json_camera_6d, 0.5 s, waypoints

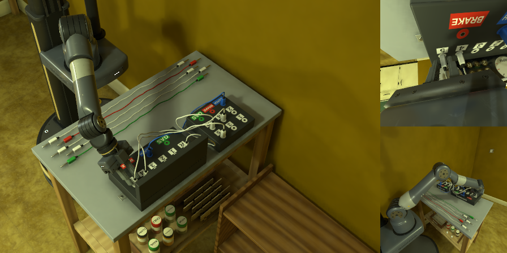R -189 171 1525, 51 77 39, 52 -64 57, 23. Base. Camera 2144, 2 -66 -75
{"arm": {"position": [-0.189, 0.171, 1.525], "rotation": [-0.685, 0.084, 0.724, 0.522, -0.637, 0.568], "gripper": 0.023}, "base": [0.000, 0.000, 0.000]}

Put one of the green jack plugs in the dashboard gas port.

{"arm": {"position": [-0.260, 0.084, 1.510], "rotation": [-0.933, 0.046, 0.357, 0.266, -0.581, 0.769], "gripper": 0.027}, "base": [0.000, 0.000, 0.000]}
